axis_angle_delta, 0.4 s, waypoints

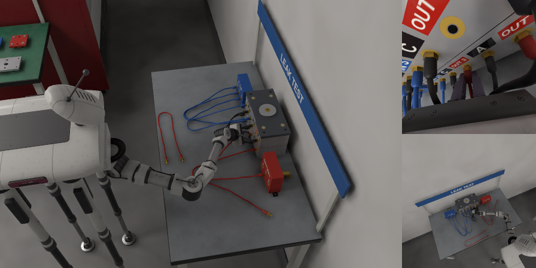R 921 229 44, 71 37 -60, -2 -84 -54, 14. Base. Camera 479 -1034 1621, 9 64 -76, 99 -17 -2

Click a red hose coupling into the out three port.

position: 2.1 -0.5 0.0; rotation: 0.02 -0.90 -0.44 3.0; gripper: 0.0
base: 0.0 0.0 0.0
